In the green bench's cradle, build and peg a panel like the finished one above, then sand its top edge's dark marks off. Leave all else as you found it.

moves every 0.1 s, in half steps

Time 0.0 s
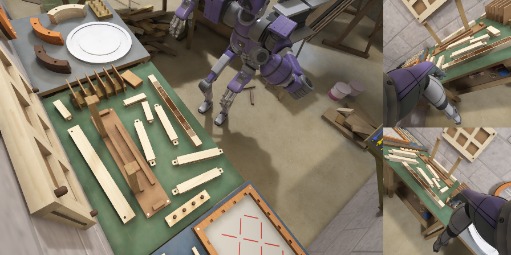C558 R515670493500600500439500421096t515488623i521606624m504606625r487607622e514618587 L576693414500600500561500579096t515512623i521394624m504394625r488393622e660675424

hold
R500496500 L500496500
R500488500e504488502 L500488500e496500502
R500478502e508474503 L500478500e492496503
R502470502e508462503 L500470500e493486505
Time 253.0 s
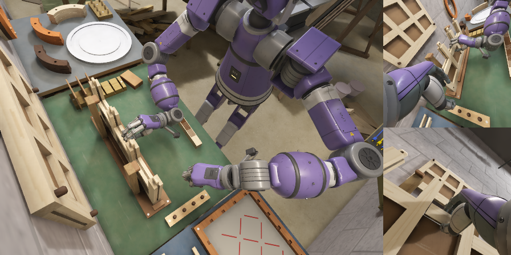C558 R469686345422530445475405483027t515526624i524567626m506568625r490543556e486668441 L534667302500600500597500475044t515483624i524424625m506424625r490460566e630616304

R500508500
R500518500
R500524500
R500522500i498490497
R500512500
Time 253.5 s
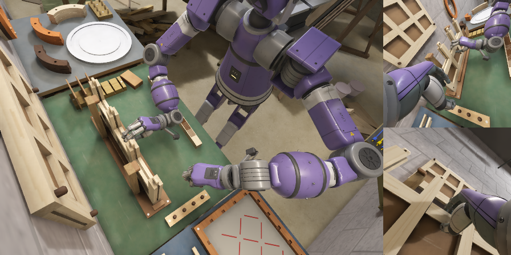C558 R469689345422529445476404484027t515527624i524569626m506569625r490543556e488669440 L534667302500600500597500475044t515483624i524424625m506424625r490460566e630616304

R500510500
Rt501513497i498487497m499488496
R500508500
hold
R500502500
R498498500t501510497i499490497m500490497
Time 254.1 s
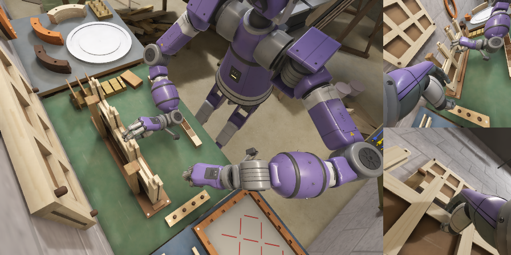C558 R469689345422530445476404483027t515527624i523569626m506570625r490543556e488669440 L534667302500600500597500475044t515483624i524424625m506424625r490460566e630616304

R498498500t501504499i500497499m500497499
Rt500501500i500501500m500501500
Rt500500499i500503500m500503500
Rt500499500i500503500m500503500
Rt500498500i500503500m500503500
R500498500t500494500i500505500m500505500r500499502
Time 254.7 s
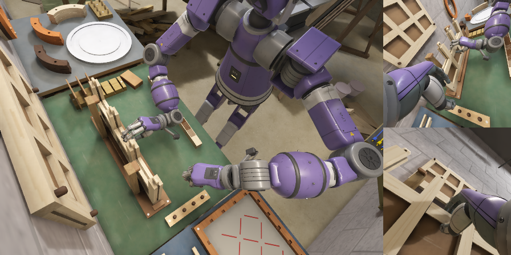C558 R469689345422530445475405483034t515525624i524573626m506573625r490543556e487669440 L534667302500600500597500475044t515483624i524424625m506424625r490460566e630616304

Rt500494500m500503500r500499505
Ri500502500r500497506
Rr500498506
R504500502r500499505
R521494516r500500504e497498508
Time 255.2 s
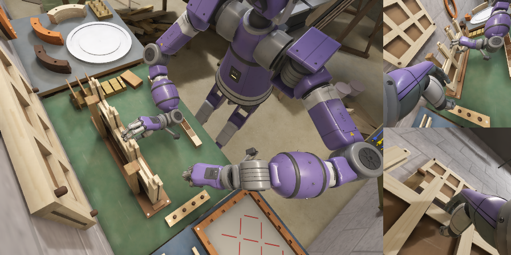C558 R470689345422530445475405483042t515519624i524576626m506576625r490540564e487669440 L534667302500600500597500475044t515483624i524424625m506424625r490460566e630616304

R539488532500500498500t500502501i500497500m500497500e498500520
R543482552505500492500t500508501i500491500m500491500e494496542
R534480567511498485500t500502500i500496500m500497500
R503484579518498480500t501507499i500496499m500496499r500500499
R474490588522498476500t500503500i500497500m500497500r500500501
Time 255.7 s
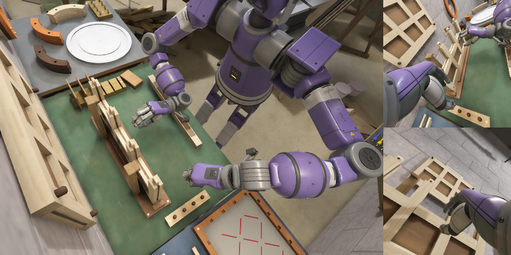C558 R477685362428545448464411473030t515525624i524569625m506570625r490540565e484666454 L534667302500600500597500475044t515483624i524424625m506424625r490460566e630616304

R455494590525498474500t500504500i500495500m500495500e457430596
R446498587523498474500t500503500m500496500r500500501e459416591
R442506581523500474500t500504499e468414583
R439510577524502476500t501511498i499496499m500496499r500500497e477412574
R432516578527504474500t500501500i500499500m500499500r500500499
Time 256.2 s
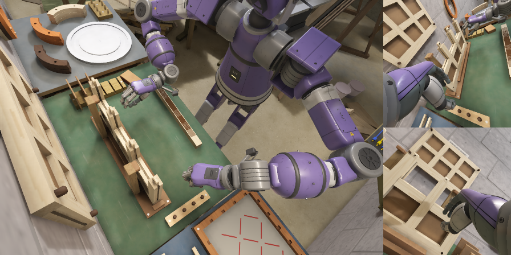C558 R462687386442572461445430455015t515533623i523563625m506564625r490540565e475644478 L534667302500600500597500475044t515483624i524424625m506424625r490460566e630616304

R429516574525504474500t500505499i500496499m500497499r500500499
R427516569525504474500t499496501i501501500m500500501r500500501
R426514565525504474500r500500501
R420514565523506474500t500496501
R416510564521504474500
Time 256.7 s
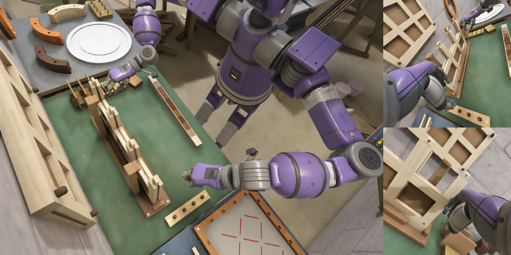C558 R442692405461590481429457445019t515530624i524564625m506564626r490540566e475622491 L534667302500600500597500475044t515483624i524424625m506424625r490460566e630616304

R414506562519504472500
R414502560517502469500
R414498556517502469500
R417496552515502471500
R421500549513502473500
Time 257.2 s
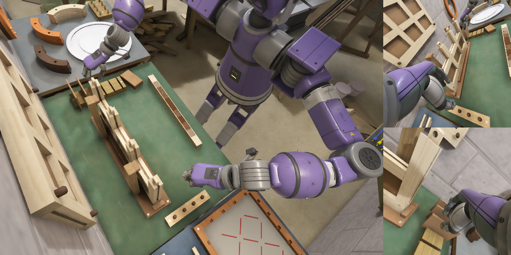C558 R420693421486599496420487442019t515530624i524564625m506564626r490540566e476612496 L534667302500600500597500475044t515483624i524424625m506424625r490460566e630616304

R423504549511502473500
R438510538510500475500
R451520530510498479500
R472520515505498484500
R491510507
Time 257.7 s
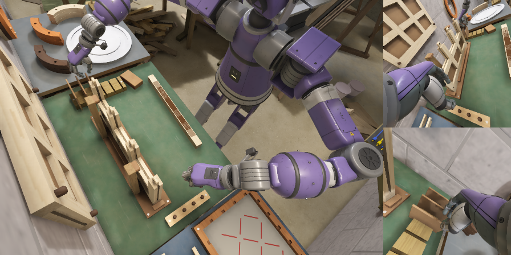C558 R407696429505600503419506441019t515530624i524564625m506564626r490540566e473617490 L534667302500600500597500475044t515483624i524424625m506424625r490460566e630616304

R500504502
hold
hold
R500500500
R500502502
R502516504
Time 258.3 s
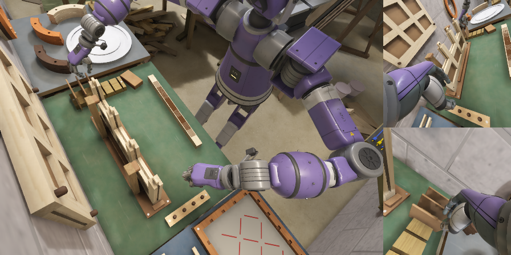C558 R407696429505600503419506441019t515530624i524564625m506564626r490540566e473617490 L534667302500600500597500475044t515483624i524424625m506424625r490460566e630616304

R501532506500500502500
R502538504
R500534502
R500520500
hold
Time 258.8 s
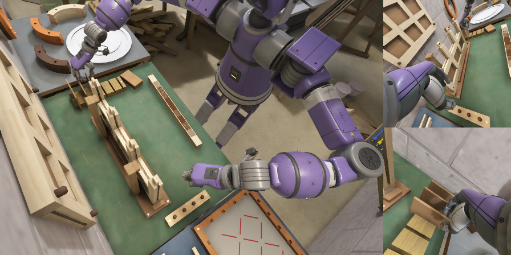C558 R407704430504600503419505441019t515530624i524564625m506564626r490540566e472620489 L534667302500600500597500475044t515483624i524424625m506424625r490460566e630616304

hold
Rt500503500i500498500m500496499
Rt500505500i500496500m500494499
Rt500505500m500495500
Rt500505500i500496500m500496500
Rt500504500i500496500m500496500
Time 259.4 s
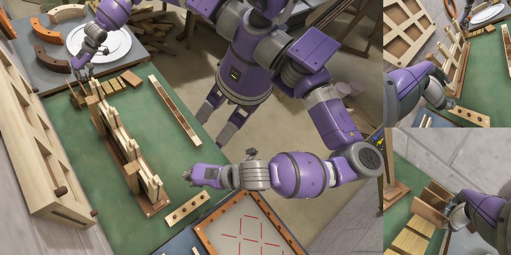C558 R407704430504600503419505441009t515535624i524560625m506558625r490540566e472620489 L534667302500600500597500475044t515483624i524424625m506424625r490460566e630616304

Rt500504500i500496500m500495500
Rt500504500i500496500m500495500
Rt499500500i500496500m500501500
Rt500500499i500496500m500501499
R500502500t500503499i499499500m500498499
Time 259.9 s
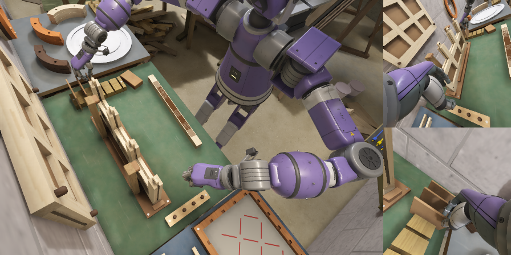C558 R407704430504600503419505441005t515536625i524555626m506556625r490540566e472620489 L534667302500600500597500475044t515483624i524424625m506424625r490460566e630616304

Rt501510497i499498499m500494498r500500499
Rt501517495i498495498m500492497r500500497
Rt502520493i498493497m499491496
Ri498492497m499491496r500500497
Rt502517494r500500497
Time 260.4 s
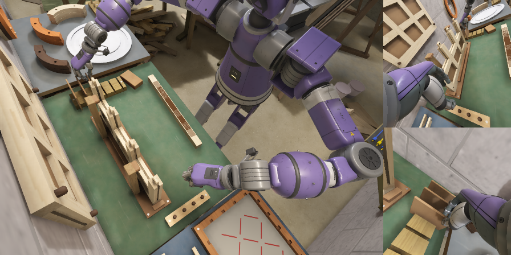C558 R407704430504600503419505441001t515539624i523555625m506554625r490540563e472620489 L534667302500600500597500475044t515483624i524424625m506424625r490460566e630616304

hold
Rr500500497
R500496500
R500474500m499490495r500501497
R502446498
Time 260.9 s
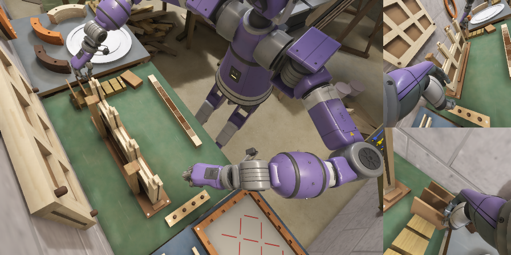C558 R407702430504600503419505441001t515538624i523555625m506554625r490541559e473619489 L534667302500600500597500475044t515483624i524424625m506424625r490460566e630616304

R515426491502500498500
R530418481504498496500r500501498
R547420468507496495500
R562420460507496493500
R567422454509496493500
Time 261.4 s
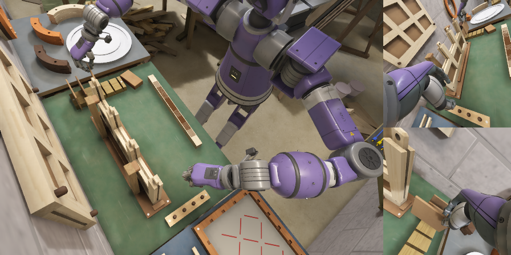C558 R417681424507599507421510440001t516538625i523555625m506554625r490542556e475611494 L534667302500600500597500475044t515483624i524424625m506424625r490460566e630616304

R567424450509496491500
R566422444511496491500
R560420441511498493500
R550418440509500493500t500517494m499491496r500501500e470508457
R544412438509502495500e463510442
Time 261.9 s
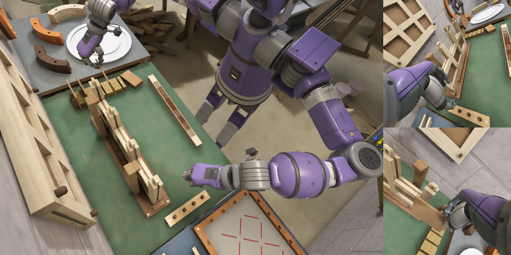C558 R434660410513598516423520440001t515538625i523555625m506554625r490542556e471612488 L534667302500600500597500475044t515483624i524424625m506424625r490460566e630616304

R532412437508502497500e459512426
R524412432506504499500e458508414
R513410429500506502500 L500500500
R507418430493504505500
R504432434489502507500
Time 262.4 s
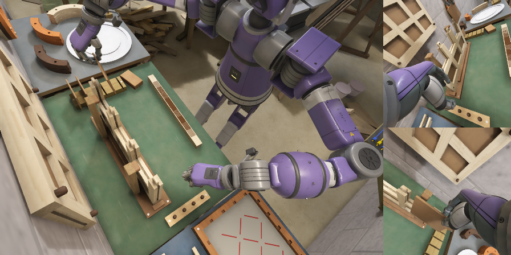C558 R439637392512598518420520443001t515538625i523555625m505554625r490543556e461613467 L534667302500600500597500475044t515483624i524424625m506424625r490460566e630616304

R504450440485502509500
R501474450481500510500
R500492460481498510500
R500500478487498507500
R501502492
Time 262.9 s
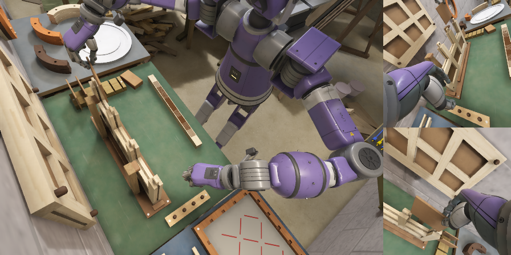C558 R439630380504600504419506441001t515538625i523555625m505554626r490543556e460613461 L534667302500600500597500475044t515483624i524424625m506424625r490460566e630616304

hold
hold
hold
R500508504496492502500
R500518504492486503500
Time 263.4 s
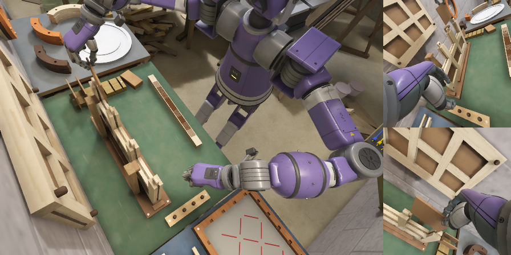C558 R439631380504600502421504439001t515538625i523555625m505554626r490543556e460613462 L534667302500600500597500475044t515483624i524424625m506424625r490460566e630616304

R500524504494490503500
R500526502496494502500
R500528500
R500526500
R500516500
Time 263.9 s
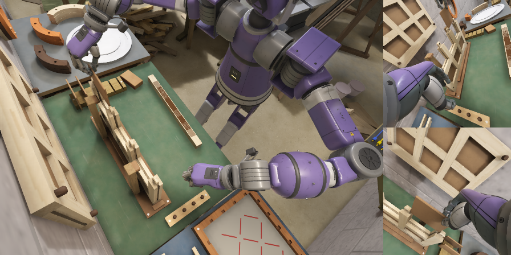C558 R439638380502600499424501435001t515538625i523555625m505554626r490543556e462616467 L534667302500600500597500475044t515483624i524424625m506424625r490460566e630616304

hold
hold
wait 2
R500506500
R500512502500502502500
R500518502t499516494m500490495
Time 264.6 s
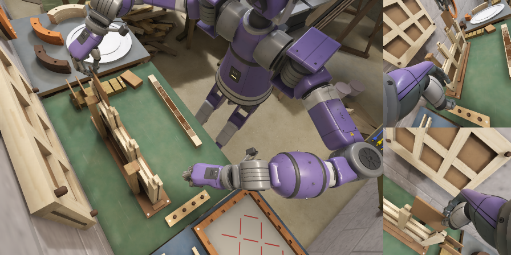C558 R439640380501600499424500436001t515538625i523555625m505554626r490543556e462616468 L534667302500600500597500475044t515483624i524424625m506424625r490460566e630616304

R500518500
R500512500
R500504500
hold
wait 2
R500526500
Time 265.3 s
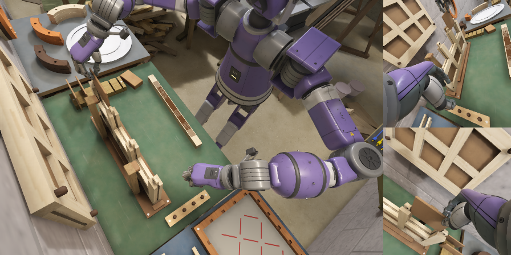C558 R439642380501600499423500436001t515538625i523555625m506554625r490543556e462617469 L534667302500600500597500475044t515483624i524424625m506424625r490460566e630616304

R500554500502502500500
R500570500
R500568500
R500558500e505508511
R500546500
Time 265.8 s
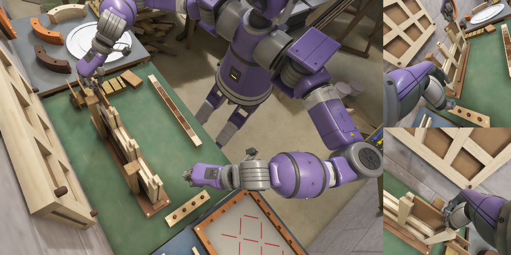C558 R439659380501600500423501436001t515538625i523555625m506554625r490543556e463621471 L534667302500600500597500475044t515483624i524424625m506424625r490460566e630616304

R500532502
R500526502
R502514500
hold
hold
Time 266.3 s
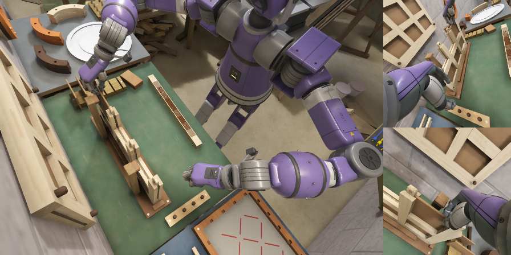C558 R439664380501600500423501436001t515538625i523555625m506554625r490543556e464622471 L534667302500600500597500475044t515483624i524424625m506424625r490460566e630616304

hold
Rt500508497i500496498m500495497 L475500514500490500500
R500502500t501500500i500500501m500499500 L445498529498478500500
Rt500499500i500501500m500501500 L422494543496470502500
Rt500499500i499502500m500502500 L413488548494466501500
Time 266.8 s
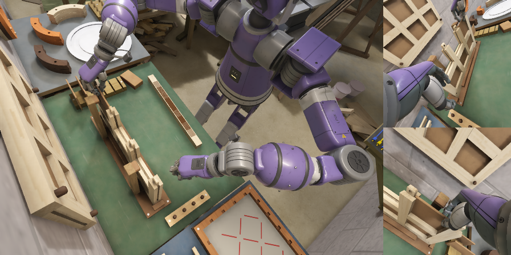C558 R439664380501600500423501436004t515536625i524556626m506554626r490543556e464622471 L522666309500600498600500492044t515483624i524424625m506424625r490460566e622617302

Rt499499500i500503500m500503500 L411478548494464503500
Rt499498500i500503500m500503500 L409466546495462506500e404496491
Rt500492500i500508500m500509500r500499504 L410454540497462508500e400488497
Rt500493500i500506500r500497506 L414446534499462508500e399484505
Rt501496500r500497507 L415448532501462506500e396482512
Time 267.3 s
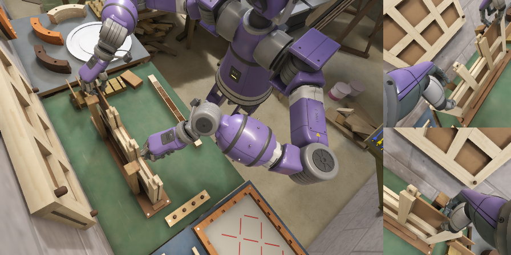C558 R439664380501600500423501436019t515529625i523563626m506564625r490541560e464622471 L498655319496600495596505527044t515483624i524424625m506424625r490460566e596616300

Rr500499505 L417456530504462502500
Rr500500504 L421472529506464499500
R500496500 L423488529508464497500
R500476500r500500502 L440512522506470497500
R502452500 L458526516504476496500
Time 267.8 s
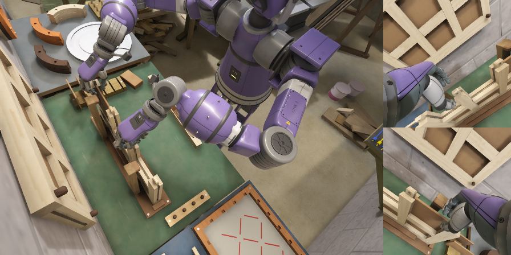C558 R439661380501600500423501436020t515529625i523564626m506565626r490540566e464622471 L479652327500600500583500555044t515483624i524424625m506424625r490460566e570613308

R513434507 L479520508
R527434517500496498500 L494508501500496500500
R535460517504486498500
R537488516508474497500
R528512521510468497500
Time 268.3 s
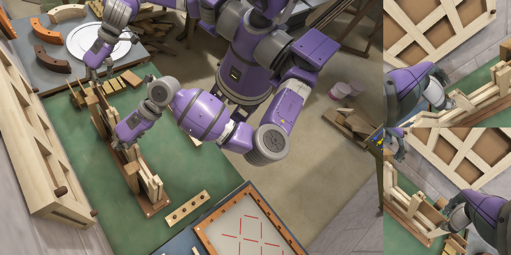C558 R447650384502600504432504427020t515529625i523564626m506565626r490540566e464617474 L477654327500600500581500559044t515483624i524424625m506424625r490460566e566614310

R519526532510466499500 L500500500
R509534551506466501500
R502538564500466500500
R499550570496466500500
R500558566494466499500
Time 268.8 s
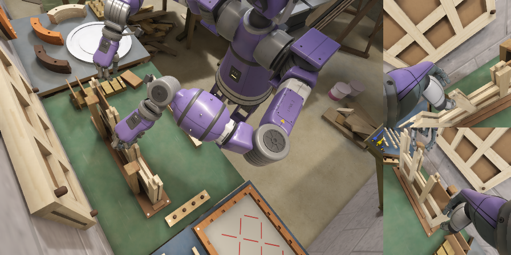C558 R449661400500600506459506409020t515529625i523564626m506565626r490540566e472612490 L477654327500600500581500558044t515483624i524424625m506424625r490460566e566614310

R500566564494466499500
R502570564494466497500
R502574564494466497500
R500570560494470499500
R501558548496478500500
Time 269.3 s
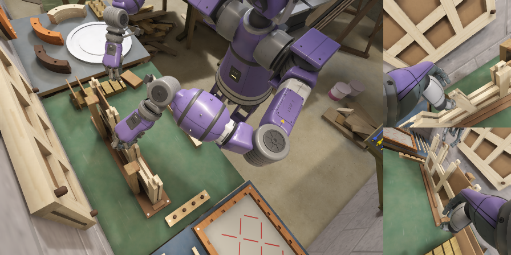C558 R449680416500600501487501401020t515529625i523564626m506565626r490540566e481604500 L477654327500600500581500558044t515483624i524424625m506424625r490460566e566614310

R503544536498484500500
R502524520
hold
R500500500500498500500
hold
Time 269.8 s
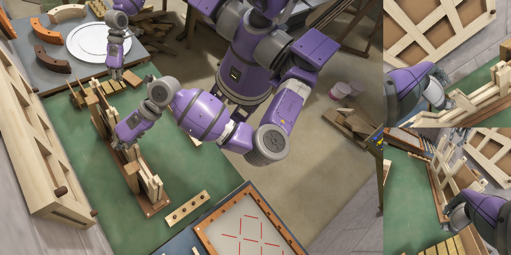C558 R449684420500600500492500400020t515529625i523564626m506565626r490540566e482603501 L477654327500600500581500558044t515483624i524424625m506424625r490460566e566614310

hold
R500500500 L500524500502500500500
L500546500
L500556500e504522500
L500548500
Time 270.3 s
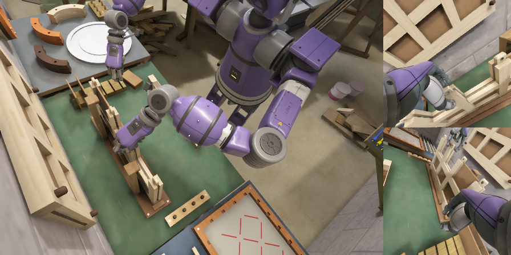C558 R449684420500600500493500400020t515529625i523564626m506565626r490540566e481603501 L477663327500600501581499558044t515483624i524424625m506424625r490460566e567618310

L500528500
hold
hold
Lt500497500i500503500m500503500
Lt500495500i500505500m500505500
hold
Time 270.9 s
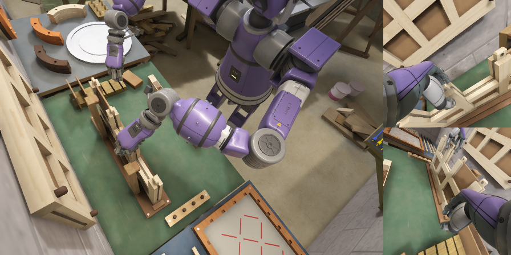C558 R449684420500600500492500400020t515529625i523564626m506565626r490540566e481603501 L477665327500600501581499558037t515480624i524427625m506427625r490460566e567620310

Lt500496500i500505500m500505500
Lt500496500i500505500m500505500
Li500505500m500505500
Lt500496500i500505500m500505500
Lt500497500i499501500m500501500
Lt501489498i499504499m500504498r500500498
Lt501482495i499507498m499507497r500500497
